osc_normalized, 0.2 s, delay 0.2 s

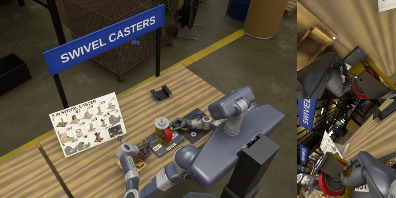R 449 -65 78, 1 100 0, 99 -1 -12, 7, tips 15 31 124, 16 60 125, 6 45 63, -10 43 56, -22 42 50. L 448 122 72, -7 -100 -6, -9 -6 99, 6, tips 18 -32 106, 18 -60 108, 6 -45 63, -10 -42 56, -22 -42 51. Base. Camera -301 733 1472, 54 -44 -72, -63 -77 -1

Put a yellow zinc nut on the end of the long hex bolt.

[0.000, 0.000, 0.000, 0.000, 0.000, 0.000, 1.00, 0.000, 0.000, 0.000, 0.000, 0.000, 0.000, 0.000, 0.000, 0.000, 0.000, 0.000, 0.000, 0.000, 0.000, 0.000, 0.001, -0.017, 0.009, -0.028, 0.004, 0.028, 1.00, 0.000, 0.000, 0.000, 0.000, 0.000, 0.000, 0.000, 0.000, 0.000, 0.000, 0.000, 0.000, 0.000, 0.000, 0.000, 0.000, 0.000, 0.000]
